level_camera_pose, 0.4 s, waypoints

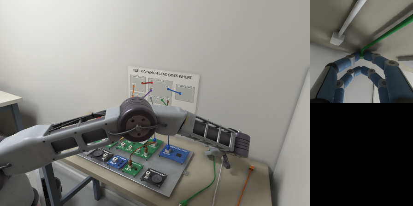R 289 503 727, -6 61 79, -97 15 -19, 3, tips 19 -8 146, 18 11 145, -18 4 146, -18 -6 146. Base. Camera 531, 1 35 94, 100 -3 0
R572626432494561579403515481003t500500500i500500500m500500500r500500500 B500500500

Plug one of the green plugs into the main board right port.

R572626432494561579403515481000t500525485i500465478m500464473r500536475
